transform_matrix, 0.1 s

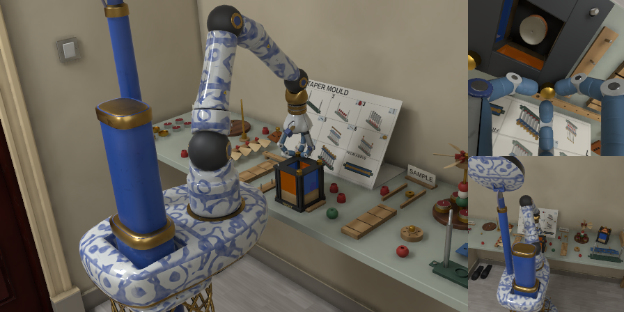R 459 79 131, 0 0 -100, 6 100 0, 24, tips 0 -19 132, 17 10 132, -17 10 132. Base. Camera -680 -1078 891, 55 72 -42, 77 -63 -8
matrix: -0.998 0.059 0.003 0.459 0.059 0.998 -0.003 0.079 -0.003 -0.002 -1.000 0.131; gripper: 0.024; thumb: 0.000 -0.019 0.132; index: 0.017 0.010 0.132; middle: -0.017 0.010 0.132
base: 0.000 0.000 0.000

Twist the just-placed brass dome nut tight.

matrix: -0.999 -0.047 0.003 0.459 -0.047 0.999 -0.003 0.079 -0.003 -0.003 -1.000 0.130; gripper: 0.014; thumb: 0.000 -0.014 0.132; index: 0.013 0.007 0.132; middle: -0.013 0.008 0.132
